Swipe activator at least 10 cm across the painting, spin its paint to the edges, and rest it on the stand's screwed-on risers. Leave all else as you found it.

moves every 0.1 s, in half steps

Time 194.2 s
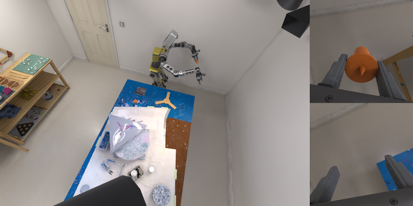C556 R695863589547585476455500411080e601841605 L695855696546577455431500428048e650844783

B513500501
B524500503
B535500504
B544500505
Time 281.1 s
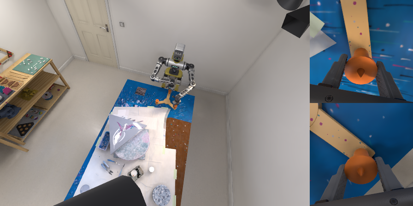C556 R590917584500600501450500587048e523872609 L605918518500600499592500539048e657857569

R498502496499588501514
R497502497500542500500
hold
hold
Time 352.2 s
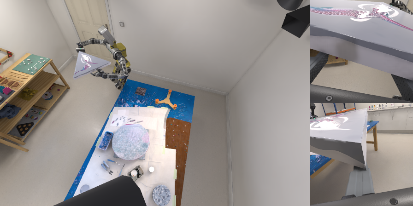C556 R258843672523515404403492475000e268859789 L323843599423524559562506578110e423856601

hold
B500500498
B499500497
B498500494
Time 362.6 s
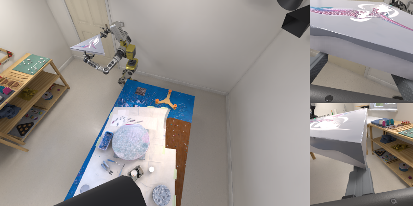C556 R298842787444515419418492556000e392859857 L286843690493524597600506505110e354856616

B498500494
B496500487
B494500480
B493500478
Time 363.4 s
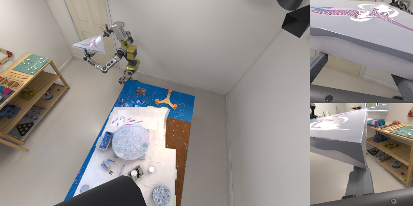C556 R307842797437515424423492563000e407859857 L287843701502524597600506497110e348856621

hold
hold
hold
hold
L500500500500500500500 B498500502
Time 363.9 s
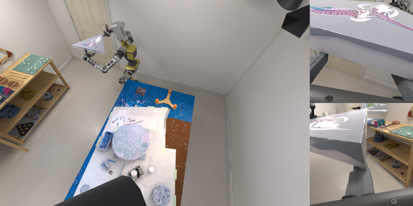C556 R307842797437515424423492563000e407859857 L287843701502524597600506497110e348856621

B490500510
B482500517
R506496497 B481500517
L504494498 B489500509
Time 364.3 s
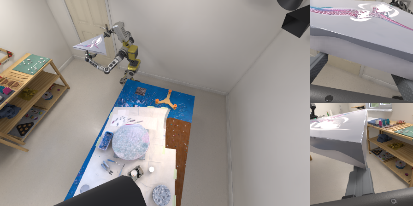C556 R311842790440515422420492560000e408859855 L294843694498524597600506501110e358856617

B495500502
B494500499
B488500500
B482500501
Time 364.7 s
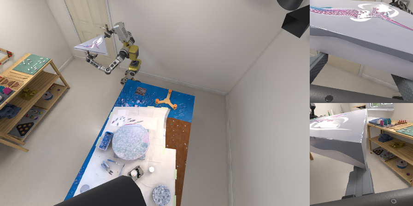C556 R313843789440515421420492560000e411859854 L297844692498524597600506501110e362856616

B476500501
B471500501
B466500502
B461500502
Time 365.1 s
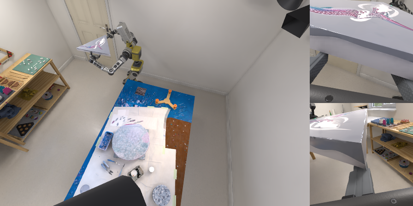C556 R325843785440515421420492559000e422859851 L309843689497524597600506501110e374856612

B457500502
B453499502
B449499503
B446500503
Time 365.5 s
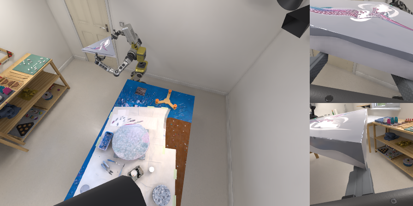C556 R345843780441515421419492559000e441859846 L330844683496524597600506502110e395856607

B442500503
B439500502
B436500503
B434500503
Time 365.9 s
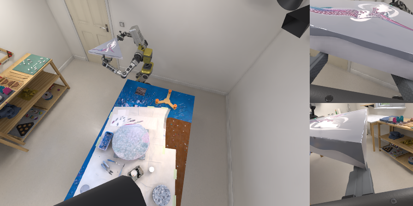C556 R370843772442515420419492558000e466859839 L356843675496524597600506503110e422856600

B432500503
B430500503
B429500504
B428500504
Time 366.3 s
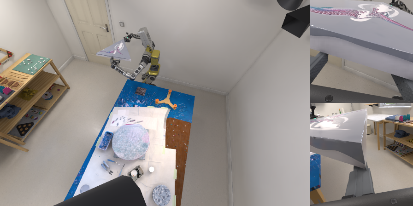C556 R400843764442515420418492557000e495859832 L387843667495524597600506504110e454856592

B427499503
B426499503
B427500503
B428500503
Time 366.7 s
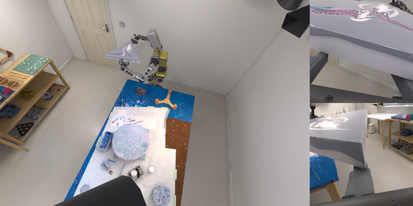C556 R431842756443515419418492556000e526859824 L419843658494524597600506505110e486856584

B429500504
B430500504
B431500503
B433500503
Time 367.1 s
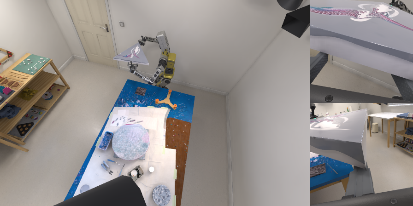C556 R461842748444515419417492555000e555859818 L450843650493524597600506506110e518856577

B436500503
B439500503
R500500500 B442500502
B446499502
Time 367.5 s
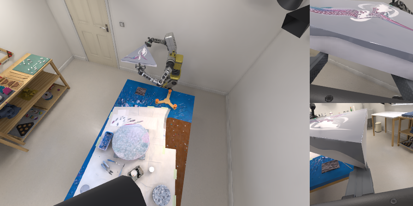C556 R487842741445515418417492555000e581859812 L477843644492524597600506507110e546856571

B450499503
B453500503
B457500502
B461500501
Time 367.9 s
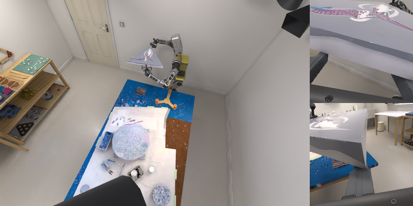C556 R508842736445515418416492554000e600859808 L498843639491524597600506508110e568856567

B466500501
B471500501
B477500502
B482500501
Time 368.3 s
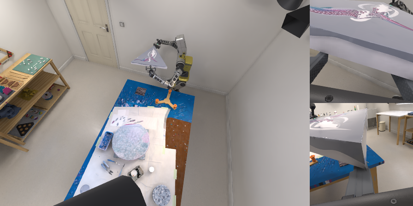C556 R521842733446515417416492554000e613859805 L511843636491524597599506508110e581856564

B486500501
B491500500
hold
hold
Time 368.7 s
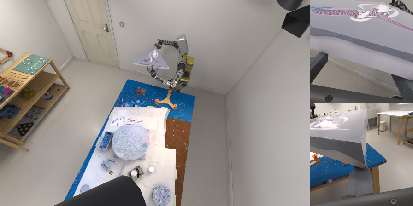C556 R525842732446515417416492554000e617859804 L515843635491524597599506508110e585856563

hold
hold
hold
L500500500500500500500
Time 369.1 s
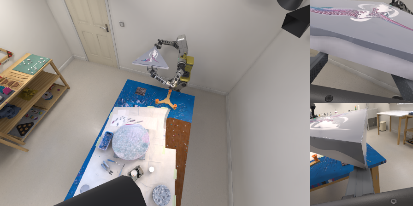C556 R524843733446515417416492554000e617859804 L515843635491524597599506508110e585856563

hold
B500500501
B500500503
B499500506
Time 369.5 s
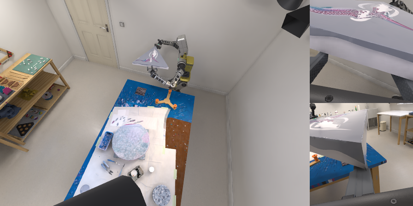C556 R524843732446515417416492553000e616859804 L515844635490524597599505508110e585856563

B499500508
L503496500 B498500510
B498500512
B498500513
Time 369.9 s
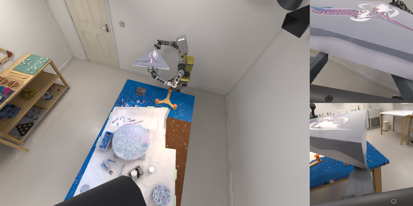C556 R523843728449515416414492551000e613859803 L517844631487524596599505512110e590856561

B498500514
R500500500 B498500516
B498500517
B497500517
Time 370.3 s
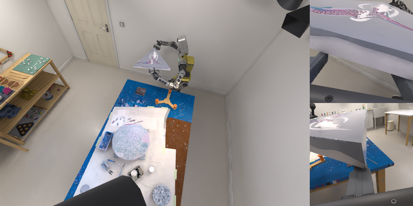C556 R522843722453515413412492547000e608859801 L521844624483524596599505516110e596856558

B497500516
B498500516
B498500516
B498500515
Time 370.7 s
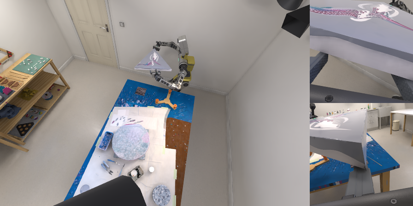C556 R521843716457515411410492542000e603859799 L525844618478524595598505521110e604856556

B498500513
B498500512
B498500511
B499500509
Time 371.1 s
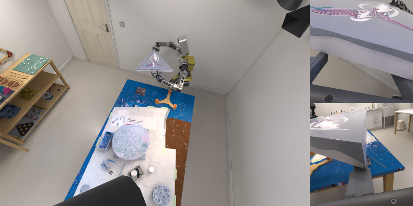C556 R520843711461515409408492539000e599859798 L528844613474524594597505525110e609856555

B499500506
B499500503
hold
B500500502
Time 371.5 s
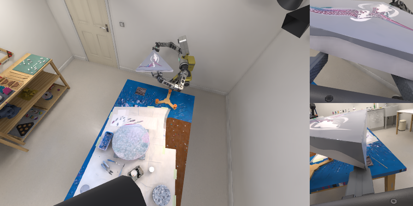C556 R521843710462515409408492538000e598859797 L529844612473524593596505526110e611856554

B500500503
B500500505
B499500508
B498500510
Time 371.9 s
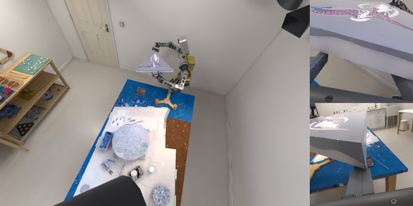C556 R520843708463515408407492536000e597859796 L530844610472524593596505528110e613856553

B498500511
B498500513
B498500515
B498500516
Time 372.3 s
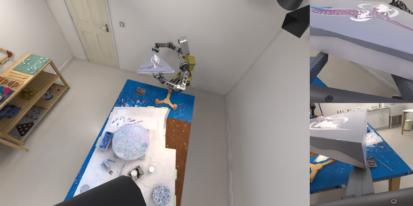C556 R520843703467515407406492532000e593859794 L534844606468524592595505531110e619856552

B498500516
B497500516
B497500516
B498500517
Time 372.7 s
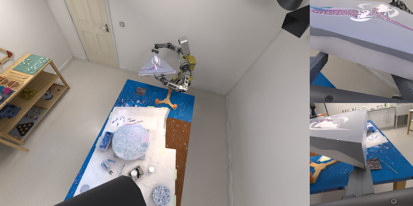C556 R520843696471515405404492528000e588859791 L539844600464524590593505536110e627856551

B498500516
B498500515
B498500514
B498500513
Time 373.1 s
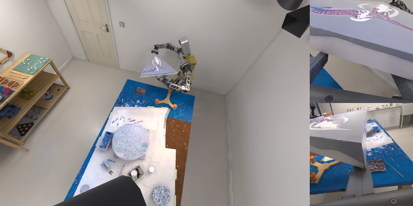C556 R520843690476515404403492523000e584859788 L544844595459524588591505541110e634856550

B498500511
B498500509
B499500507
B500500504
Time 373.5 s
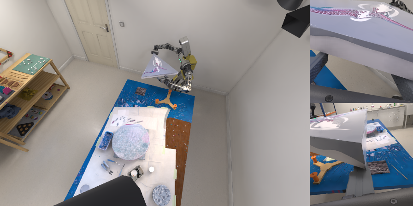C556 R521843686479515403402492520000e582859786 L547844592457524587590505543110e638856550

hold
B500500501
B499500503
B499500506
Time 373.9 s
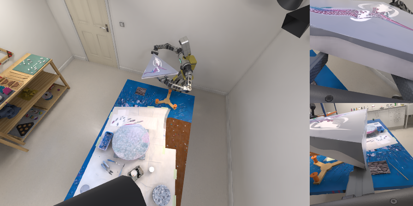C556 R521843686479515403402492520000e581859786 L548844591456524587590505544110e639856550

B499500508
B498500510
B498500512
B498500514
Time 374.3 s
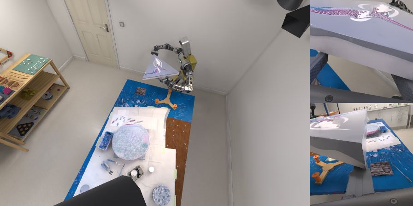C556 R521843682482515403402492517000e578859784 L551844589454524585588505546110e643856550

B498500515
B498500516
B498500516
B497500516
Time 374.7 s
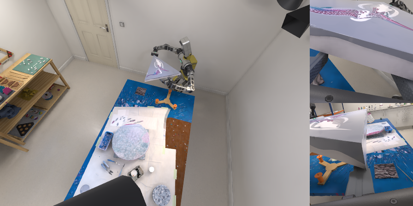C556 R522843676487515402401492512000e574859780 L556844584450524583586505551110e651856550

B497500516
B498500515
B498500514
B498499512
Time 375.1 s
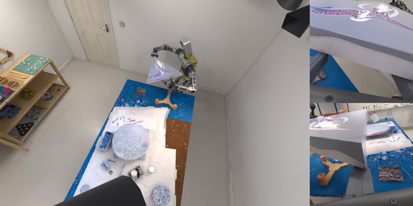C556 R523843670492515401401492507000e571859777 L562844580446524581584505555110e658856550

B498499511
B499500508
B499501506
hold
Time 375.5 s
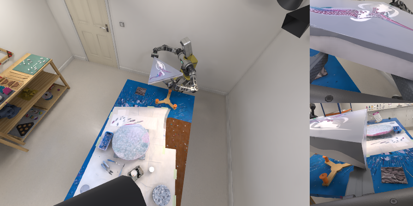C556 R524843667494515401400492505000e569859775 L565844578444524579582505557110e662856550

hold
hold
hold
hold
R501500501 L501500501500500500500
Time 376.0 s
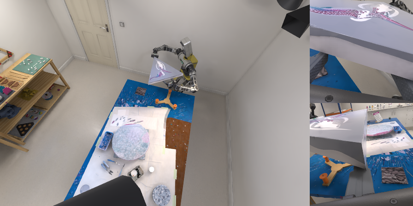C556 R525843667494515401400492505000e569859775 L565844578444524579582505557110e662856550

R501506501e500508500 L501506501e500508500
R500520500e500522500 L500520500e500522500
R500534500e500534500 L500534500e500536500
R500546500e501542501 L500544500e503542500
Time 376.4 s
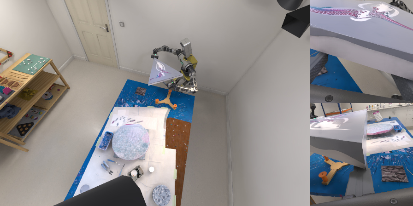C556 R525847667494515401400492504000e569864775 L565849578444524579582505557110e662861550

R501552501e501546501 L501548501e503544500
R501548501e500546500 L501546501e503544500
R500540500e499544499 L500542500e500544500
R501540499e499544499 L501540499e500544500
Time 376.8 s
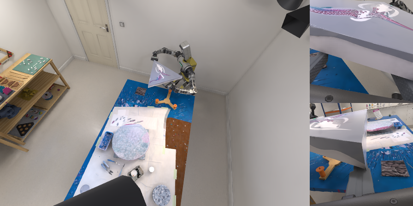C556 R524859667494515401400492504000e569874775 L565860578444524579582505557110e663871550

R503542500e500544500 L501540501e500544500
R501540501e500542500 L501538501e500544500
R501530501e499538499 L501528501e497540500
R500516500e497524497 L500514500e496526499
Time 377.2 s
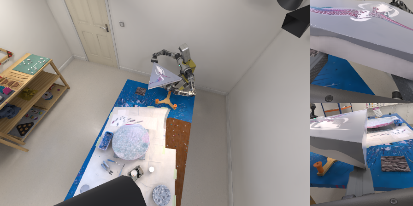C556 R525867667494515401400492505000e569883775 L566869578444524579582505557110e662880550

hold
hold
hold
hold
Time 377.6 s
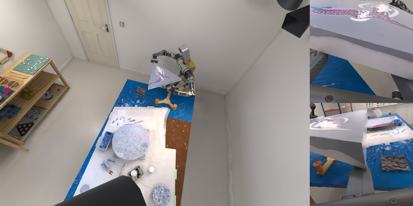C556 R525868667494515401400492504000e569884775 L565869578444524579582505557110e662881550

hold
R504504487500498500500 L510504490499498501500
R505508472500496500500 L518508478499496501500
R507512457500494500500 L523512467500494500500
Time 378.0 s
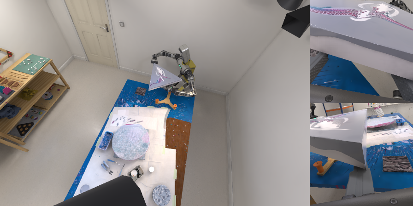C556 R525869662496515401400492502000e567885773 L568870574442524578581505558110e665880550

R508516450500494500500 L526514461501494501500
R509518446500494500500 L527516459499492501500
R511516444499494501500 L528516461499492501500
R509516446499492501500 L528516461499492501500
